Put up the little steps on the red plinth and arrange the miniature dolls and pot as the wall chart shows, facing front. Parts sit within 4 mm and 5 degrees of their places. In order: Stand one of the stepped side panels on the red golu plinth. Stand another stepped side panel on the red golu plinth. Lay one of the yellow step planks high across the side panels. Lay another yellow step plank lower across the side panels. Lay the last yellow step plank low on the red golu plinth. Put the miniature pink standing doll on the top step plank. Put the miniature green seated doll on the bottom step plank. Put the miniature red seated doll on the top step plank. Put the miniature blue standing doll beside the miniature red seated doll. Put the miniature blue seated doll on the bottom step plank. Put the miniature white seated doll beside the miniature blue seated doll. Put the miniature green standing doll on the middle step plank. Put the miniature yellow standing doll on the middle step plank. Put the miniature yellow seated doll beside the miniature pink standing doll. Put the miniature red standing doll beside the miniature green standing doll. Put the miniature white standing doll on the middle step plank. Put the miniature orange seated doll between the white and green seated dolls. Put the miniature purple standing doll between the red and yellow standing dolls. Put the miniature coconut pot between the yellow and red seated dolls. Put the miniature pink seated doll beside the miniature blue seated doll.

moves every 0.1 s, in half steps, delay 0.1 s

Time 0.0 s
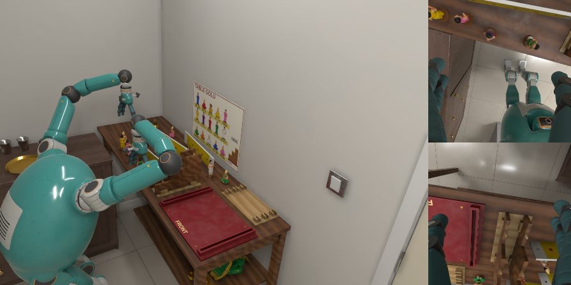C526 R424707587500600499429501571126t500425646i512574647m488574647e467662528 L389682679500600500571500429126t500575645i512426647m488426647e319649667

hold
R500494500e505506507 L498492498e502506509
R498478498e511512517 L498476498e506508518
R498460498502500498500e510504520 L498458500502500498500e508500518
R498448500e504492519 L496444497e512490513
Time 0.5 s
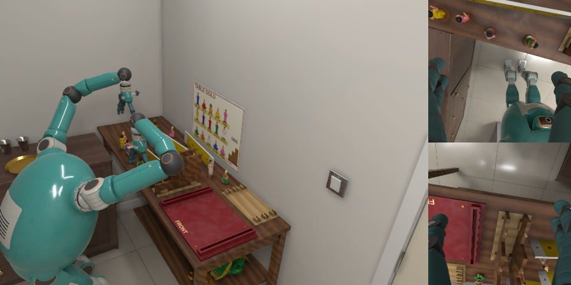C526 R424702587500600500429500571126t500425646i512574647m488574647e469663531 L388677678500600500570500429126t500575645i512426647m488426647e320649670

R498442498500500498500e500486520 L496440497e515482505
R500450498e496480511 L498450498500500500500e509472498
R500460500e495480505 L500460500e502464492
R502468500e493484503 L502470502e502462490
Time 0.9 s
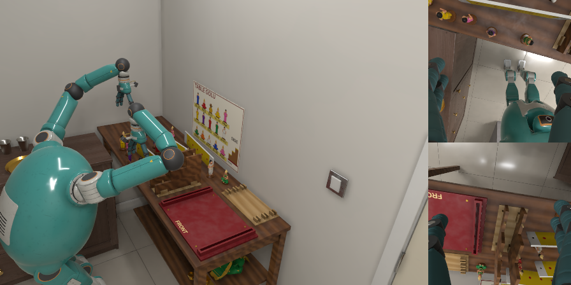C526 R424692587501600501429500571126t500425646i512574647m488574647e468660533 L388666678501600501571500429126t500575645i512426647m488426647e322645670

R504482503498500502500e492492500 L505486505498500502500e501468488
R503502505497500504500e499510506 L507506506e505486497
Re503516507 L505512505
L502510502500500502500
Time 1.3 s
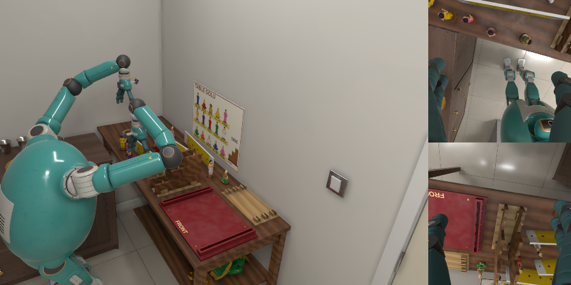C526 R424690587499600499429500571126t500425646i512574647m488574647e468660534 L389666679499600499571500429126t500575645i512426647m488426647e323640669

R500490500 L498488498
hold
R502500500t500505500i500495500m500495500
R512504511500502500500t500512500i500488500m500488500e499492494
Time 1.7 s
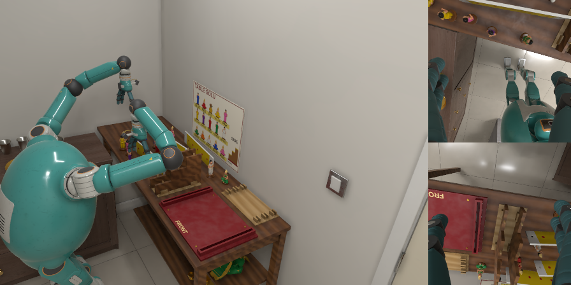C526 R424689587500600499429500571126t500425646i512574647m488574647e468660534 L388664679500600499570500429126t500575645i512426647m488426647e323639668

R526508524500504500500e496480489
R545512540500506500500t500510499i500490499m500490499e494474489 L500498500
R562520556500508500500t500507500i500489500m500489500e493474494
R572526564500510498500t500506500i500489500m500489500e491476506
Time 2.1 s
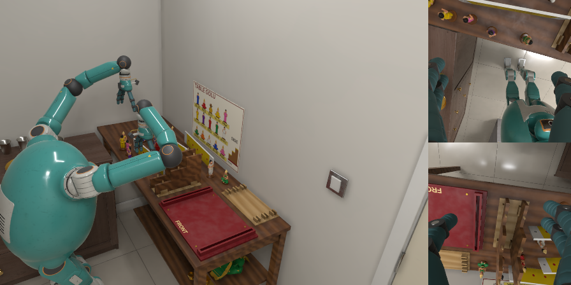C526 R433693596499600499432500574101t500440646i512558647m488558647e466655533 L388664679500600500570500429126t500575645i512426647m488426647e323639668

R578526567502510498500t500506500i500488500m500488500e494494521
R577524569502510498500t500506500i500489500m500489500e495510534
R577528569502512500500t500507500i500488500m500488500e495518544
R577526569502512498500t500508500i500488500m500488500
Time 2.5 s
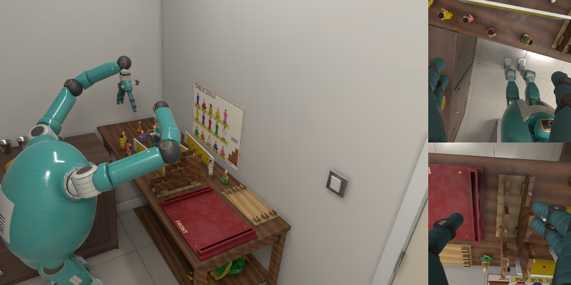C526 R451698611499600499439500579080t500447646i512544647m488544647e465656539 L389664679500600500570500429126t500575645i512426647m488426647e323639668

R575528569500510498500t500509500i500488500m500488500
R572526566500510498500t500509500i500488500m500488500
R565524561502510498500t500509500i500489500m500489500
R548518545502506498500t500509500i500495500m500495500
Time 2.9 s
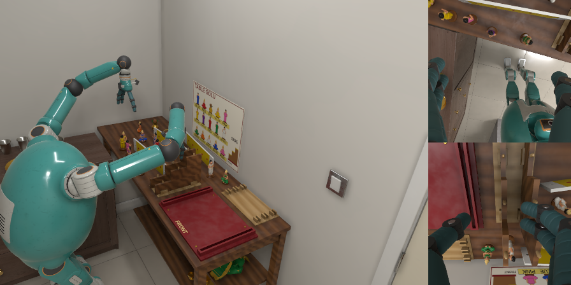C526 R466704625500600499445500584056t500457646i512531647m488531647e462661552 L389664679500600500570500429126t500575645i512426647m488426647e323639668

R529510529500504498500t500511500i500495500m500495500
R512504513t500512500
Rt500504499i500495499m500495499
Rt500514496i500488497m500488497
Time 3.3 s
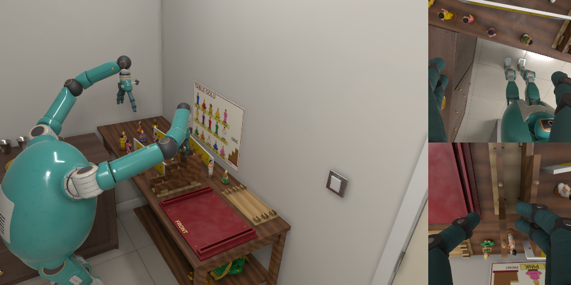C526 R470706628501600499446501584039t500469646i512526647m488526647e460662556 L389664679500600500570500429126t500575645i512426647m488426647e323639668

Rt500504499i500498499m500498499
R500502502t500513497i500493498m500493498
R500512502t500497502i500506502m500506502
R500528502
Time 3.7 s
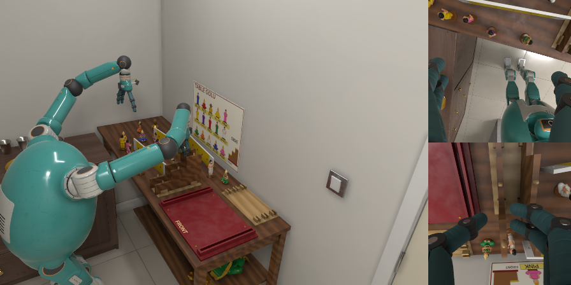C526 R470706629501600500446501584024t500478643i512519645m488519645e460662556 L389664679500600500570500429126t500575645i512426647m488426647e323639668

R502550500t500494502e508518493
R502566500i500503500m500503500
R502570502
R502568502
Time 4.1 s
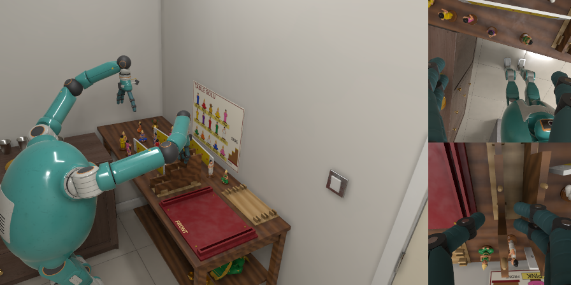C526 R470718629501600499446501584035t500473645i512525647m488525647e461666555 L389664679500600500570500429126t500575645i512426647m488426647e323639668

R502560502502498500500
R500554500
R500542500500500500500
R500528500
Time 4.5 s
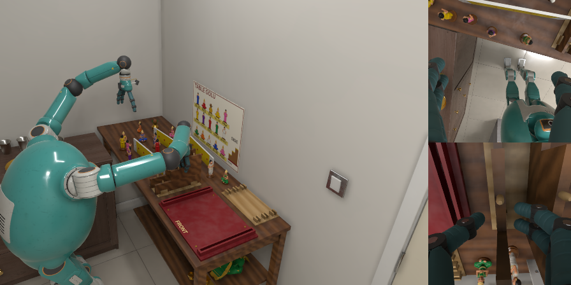C526 R471731629500600500446500584036t500473645i512526646m488526646e463674554 L389664679500600500570500429126t500575645i512426647m488426647e323639668

R500514500
R500504500
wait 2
Rt500505500i500495500m500495500
hold
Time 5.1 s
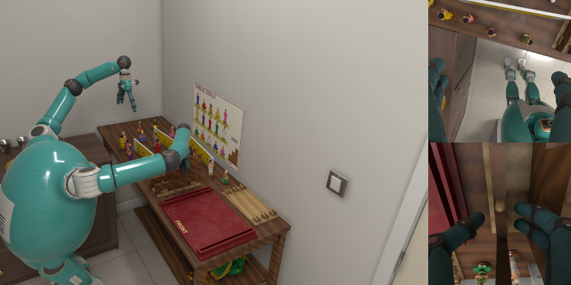C526 R471733629500600500446500584036t500473645i512526646m488526646e463675554 L389664679500600500570500429126t500575645i512426647m488426647e323639668

Rt500505500
R500500500t500505500i500495500m500495500
Rt500505500i500495500m500495500
Rt500505500
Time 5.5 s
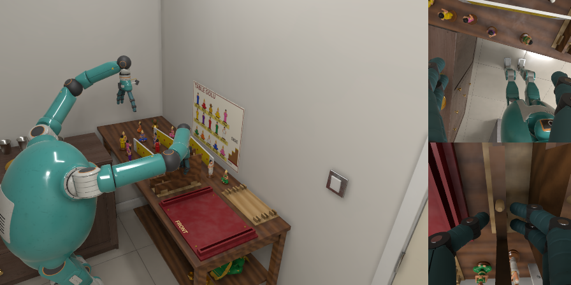C526 R471733629500600500446500584023t500479645i512520646m488520646e463675554 L389664679500600500570500429126t500575645i512426647m488426647e323639668

Rt500505500i500495500m500495500
Rt500505500i500495500m500495500
Rt500505500i500495500m500495500
Rt500505500i500495500m500495500
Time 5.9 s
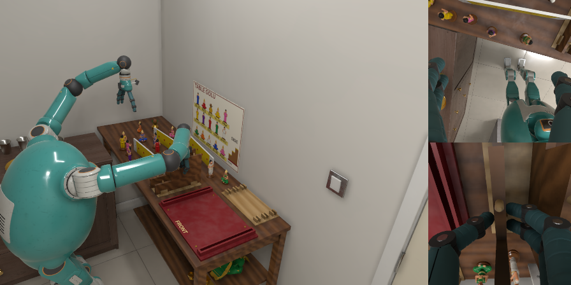C526 R471733629500600500446500584011t500486645i512514647m488514647e463675554 L389664679500600500570500429126t500575645i512426647m488426647e323639668

Rt500501500i500495500m500495500
Rt500507497i500495498m500495498
Rt500518491i500487494m500487494
Rt500529483i500479489m500479489
R500496500t500529482i500478489m500478489
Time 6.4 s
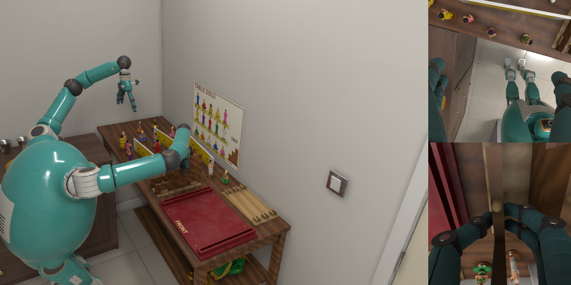C526 R471733629500600500446500584007t500487645i512512646m488512647e463675554 L389664679500600500570500429126t500575645i512426647m488426647e323639668

R500484500t500529482i500477488m500477488
R500466500
R500446500e496468501
R501438496e495462497
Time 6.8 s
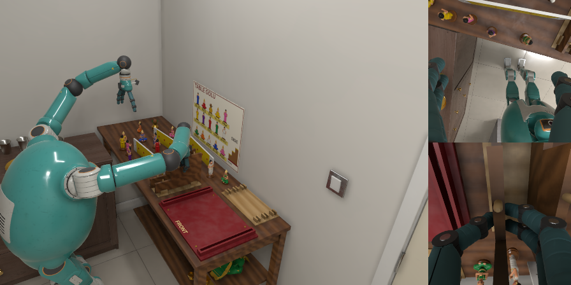C526 R471730629500600500446500584005t500489645i512511646m488511646e463674554 L389664679500600500570500429126t500575645i512426647m488426647e323639668

R510446482
R520462463
R533484441
R545494424
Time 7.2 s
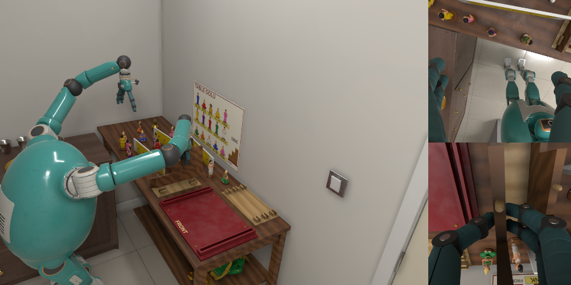C526 R474719624500600500446500584005t500489644i512511646m488511646e465667548 L388664679500600500570500429126t500575645i512426647m488426647e323639668

R551498413
R551498411e522494415
R551498411e516492415
R550498408
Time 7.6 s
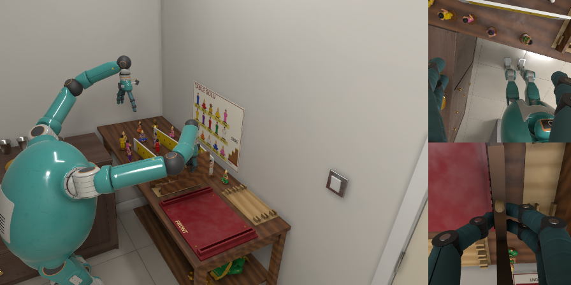C526 R483719607500600500446500584005t500489644i512511646m488511646e469667534 L389664679500600500570500429126t500575645i512426647m488426647e323639668

R550498408
R552498409
R552498409
R552498409
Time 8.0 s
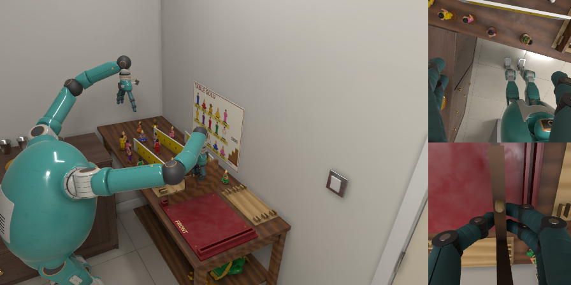C526 R496718585500600500446500584005t500489644i512511646m488511646e471667512 L389664679500600500570500429126t500575645i512426647m488426647e323639668

R552498409e491492435
R552498409e488492438
R551498411e487494444
R551498411e488494452
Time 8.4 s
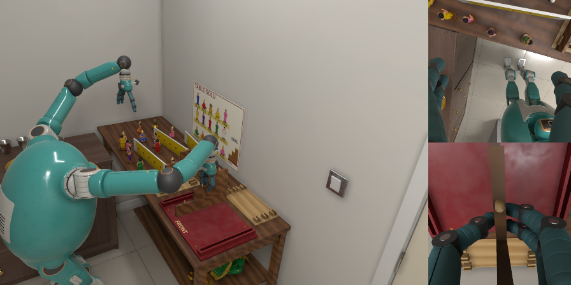C526 R506718567500600500446500584005t500489644i512511646m488511646e469666502 L389664679500600500570500429126t500575645i512426647m488426647e323639668

R552500409
R550498410
R549498414t500528484
R543498423
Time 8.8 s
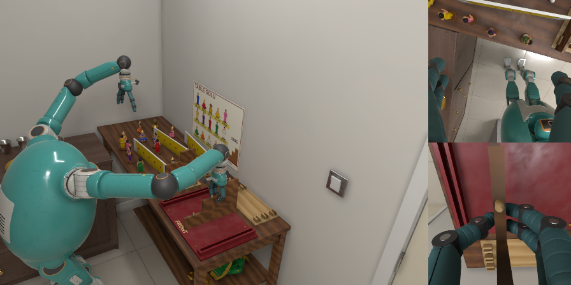C526 R518718545500600500446500584005t500489644i512511646m488511646e466665491 L389664679500600500570500429126t500575645i512426647m488426647e323639668

R530498443
R520498465
R509498486
hold
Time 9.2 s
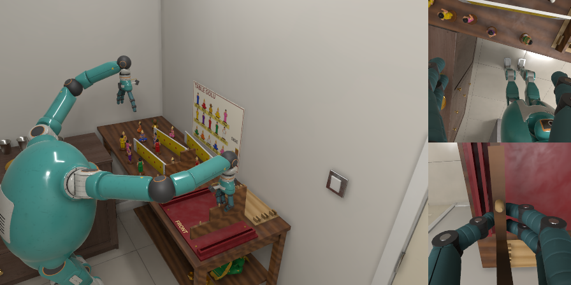C526 R524718534500600500446500584005t500489644i512511646m488511646e465665488 L389664679500600500570500429126t500575645i512426647m488426647e323639668

hold
hold
R500498500
R507502495
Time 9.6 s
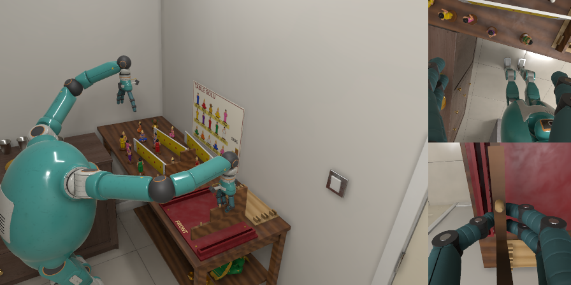C526 R524718534500600500446500584005t500489644i512511646m488511646e465665488 L389664679500600500570500429126t500575645i512426647m488426647e323639668

R516504491
R530508486502500502500
R541512482503500505500
R541518482501500506500
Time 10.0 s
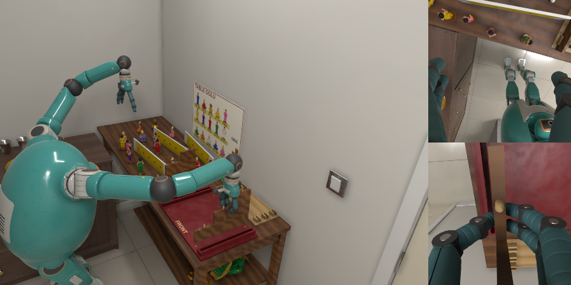C526 R529720532499600500446499584005t500489644i512511646m488511646e466667490 L389664679500600500570500429126t500575645i512426647m488426647e323639668

R532520484501500504500
R518518492
R507516497
R502514500
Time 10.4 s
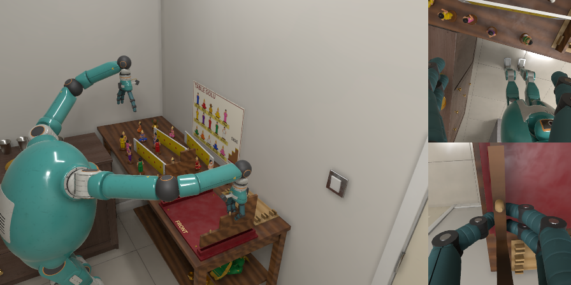C526 R535725529496600501446497584005t500489644i512511646m488511646e469671497 L389664679500600500570500429126t500575645i512426647m488426647e323639668

R502512500
R504510503
R504508503
R505504503
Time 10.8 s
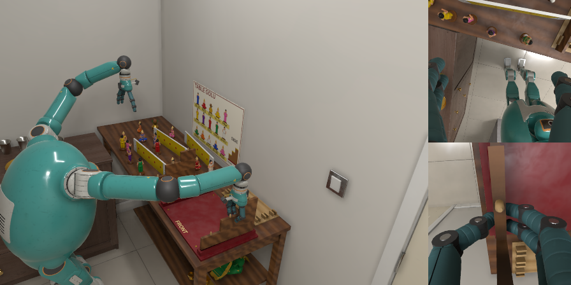C526 R536727529496600501446497584005t500489644i512511646m488511646e469671498 L389664679500600500570500429126t500575645i512426647m488426647e323639668

R505502503
R502502502500500498500
R498506500503500496500
R498508500503500496500
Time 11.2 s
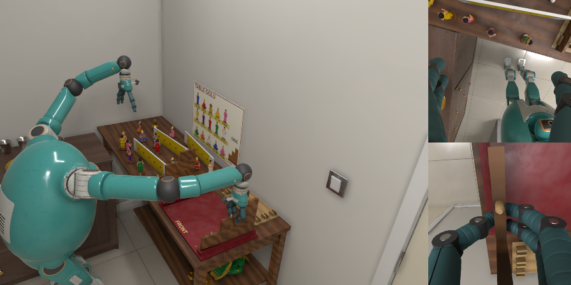C526 R536728530497600502446497584005t500489644i512511646m488511646e470672498 L389664679500600500570500429126t500575645i512426647m488426647e323639668

R498510500503500496500
R496510497
R496510497500500498500
R496508497500500498500e496492489
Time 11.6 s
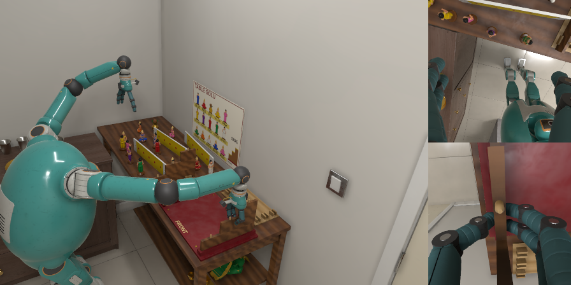C526 R535731529499600503446497584005t500489644i512511646m488511646e469672495 L389664679500600500570500429126t500575645i512426647m488426647e323639668

R496508497
hold
R498500500
hold
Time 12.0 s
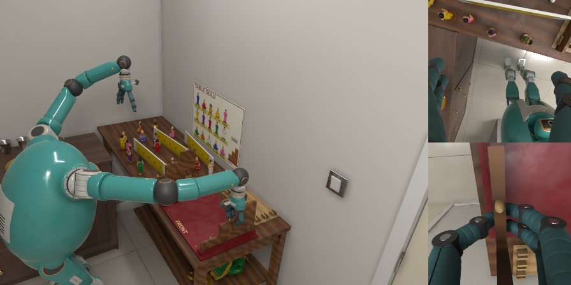C526 R535732529499600503446497584005t500489644i512511646m488511646e468671493 L389664679500600500570500429126t500575645i512426647m488426647e323639668

hold
R500502500t500521489i500482491m500482491
Rt500507497i500494498m500493498
Rt500499500i500501500m500501500
Rt500498500i500502500m500502500
Rt500497500i500503500m500503500
Rt500497500i500504500m500504500
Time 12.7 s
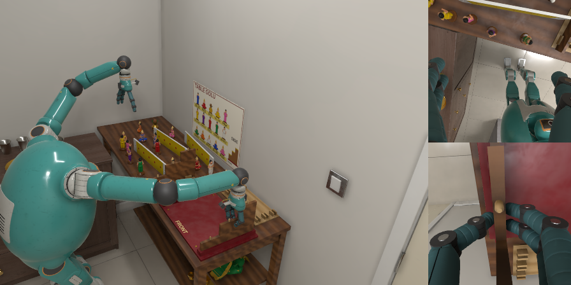C526 R535732529499600503446497584011t500486645i512514646m488514647e468672493 L389664679500600500570500429126t500575645i512426647m488426647e323639668

Rt500487500i500512500m500512500
hold
hold
hold
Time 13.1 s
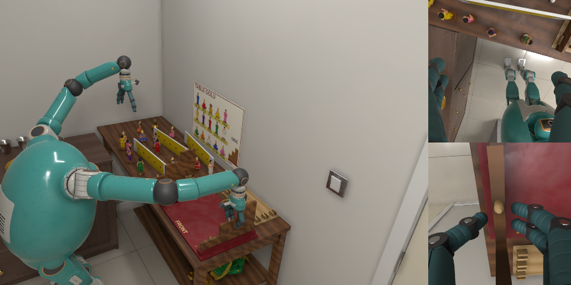C526 R535732529499600503446497584031t500475645i512523646m488524647e468672493 L389664679500600500570500429126t500575645i512426647m488426647e323639668

R500498500
R500486500
R498470502
R495452505
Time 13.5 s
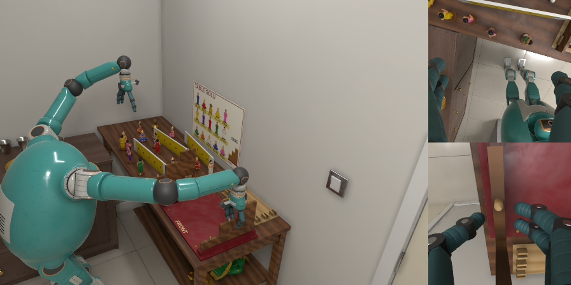C526 R535729529499600503446497584036t500473645i512526646m488526647e468671493 L389664679500600500570500429126t500575645i512426647m488426647e323639668

R487444514
R471456533
R454474552
R443484568
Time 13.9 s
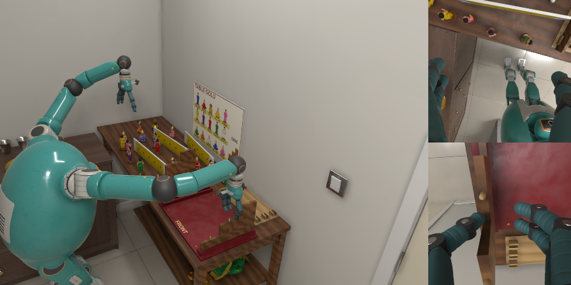C526 R529720536500600503446497584036t500473645i512526646m488526647e467667492 L389664679500600500570500429126t500575645i512426647m488426647e323639668

R437488577
R434490580500500500500e500488508
R432488580
R433488578
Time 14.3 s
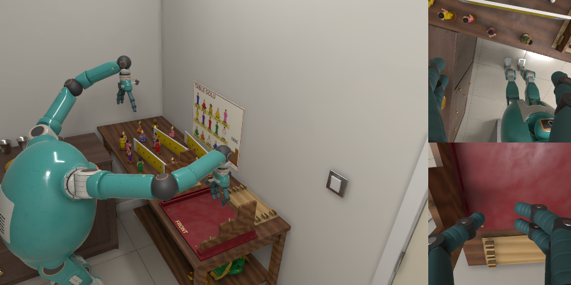C526 R516718551500600503446498584036t500473645i512526646m488526647e467666493 L389664679500600500570500429126t500575645i512426647m488426647e323639668

R433490578498500502500
R435488578
R434488580
R433490578e507492544
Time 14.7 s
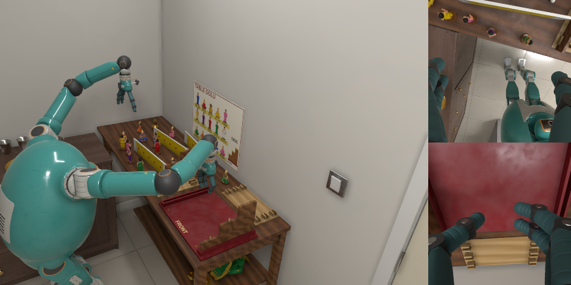C526 R500715570500600502446499584036t500473645i512526646m488526647e469665501 L389664679499600500570500429126t500575645i512426647m488426647e323639668

R432488580
R434488580500500500500
R436488581
R440488583
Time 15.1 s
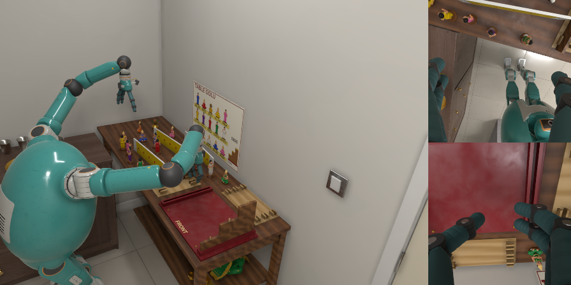C526 R485712587500600501446499584036t500473645i512526646m488526647e470664514 L389664679500600500570500429126t500575645i512426647m488426647e323639668

R443488586
R449488589e491490584
R452488592498500500500
R458488593
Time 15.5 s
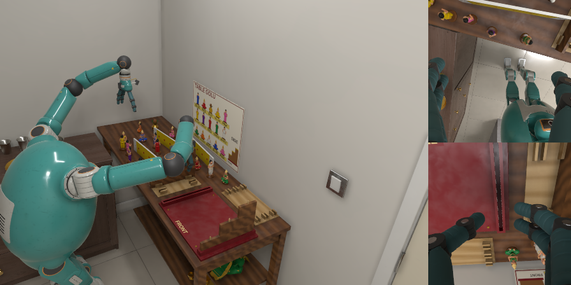C526 R475710604500600501446499584036t500473645i512526646m488526647e470663527 L389664679500600500570500429126t500575645i512426647m488426647e323639668

R462492594
R465488597
R465488597
R466490593500500500500
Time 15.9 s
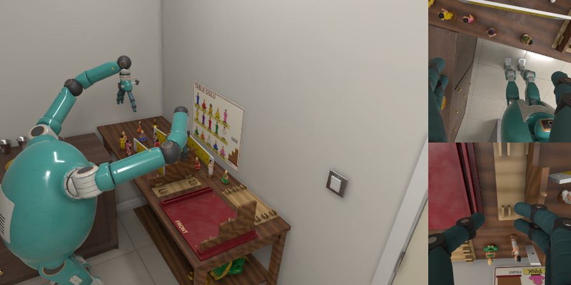C526 R466707628500600500446500584036t500473645i512526646m488526647e461662554 L389664679500600500570500429126t500575645i512426647m488426647e323639668

R468492583
R477494563
R486494538
R494498517
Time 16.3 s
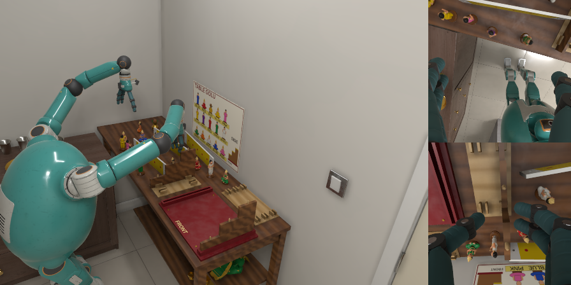C526 R461706642500600500446501584036t500473645i512526646m488526647e450662569 L388664679500600500570500429126t500575645i512426647m488426647e323639668

hold
hold
hold
R502510500e502500498
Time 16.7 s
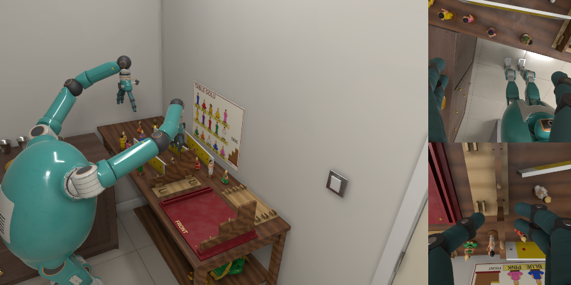C526 R461706642501600500446500584036t500473645i512526646m488526647e450662570 L389664679500600500570500429126t500575645i512426647m488426647e323639668

R502526500e506508499
R504546501e511520498
R506564501e513530497
R505570503e511534498
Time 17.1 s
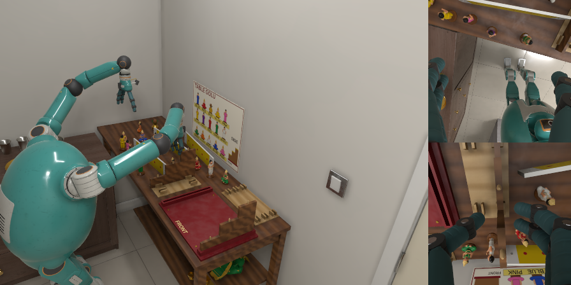C526 R461713643501600500446500584036t500473645i512526646m488526647e451664569 L389664679500600500570500429126t500575645i512426647m488426647e323639668

R504566503e508532500
R502560500
R500554500
R500544500
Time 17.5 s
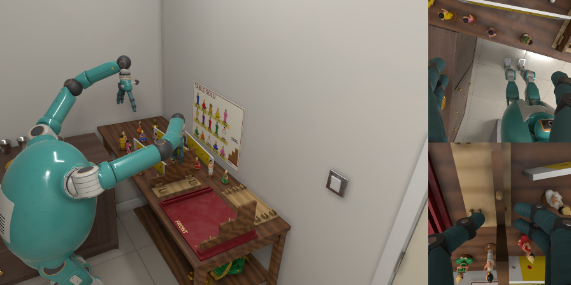C526 R462727643500600500446500584036t500473645i512526646m488526647e453671569 L389664679500600500570500429126t500575645i512426647m488426647e323639668

R500530500
R500516500
hold
hold
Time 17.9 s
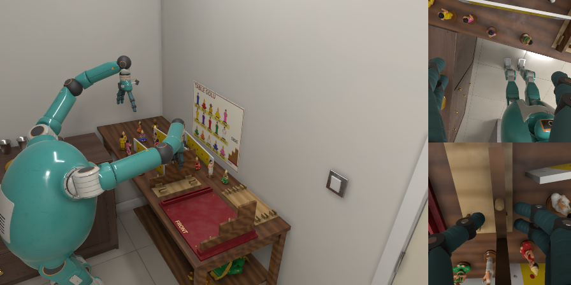C526 R462733643500600500446500584036t500473645i512526646m488526647e454675568 L389664679500600500570500429126t500575645i512426647m488426647e323639668

hold
Rt500504501i500495500m500495500
hold
Rt500504500m500495500
Rt500505500i500495500m500495500
Rt500506500i500495500m500495500
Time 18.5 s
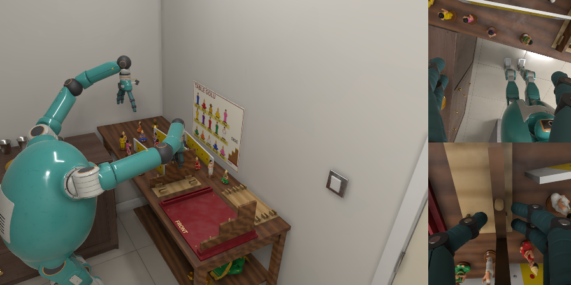C526 R462733643500600500446500584028t500476646i512522646m488521647e454675568 L389664679500600500570500429126t500575645i512426647m488426647e323639668

Ri500495500m500495500
Rt500505500i500495500m500495500
Rt500505500i500495500m500495500
Rt500505500i500495500m500495500
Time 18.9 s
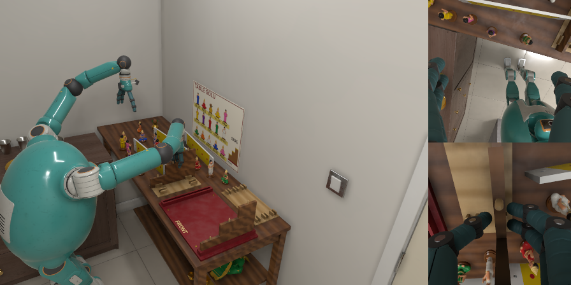C526 R462733643500600500446500584017t500482646i512516647m488516647e454675568 L389664679500600500570500429126t500575645i512426647m488426647e323639668

Rt500505500i500495500m500495500
Rt500503500i500495500m500495500
Rt500506497i500496498m500495498
Rt500518491i500488494m500487494
Rt500528483i500480489m500479489
